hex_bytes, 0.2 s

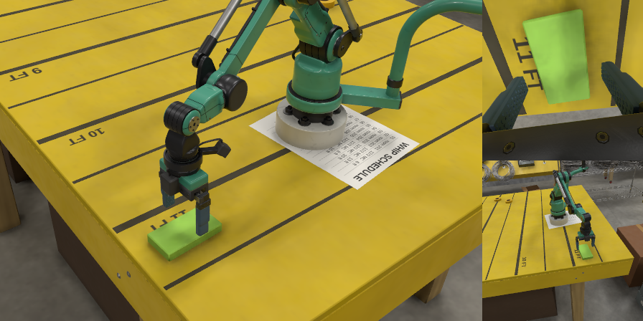R -64 643 693, 1 100 0, 67 -1 -74, 76. Camera 696, 2 61 79, 100 -4 0

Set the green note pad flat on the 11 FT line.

7FF7FF8E0800800800000
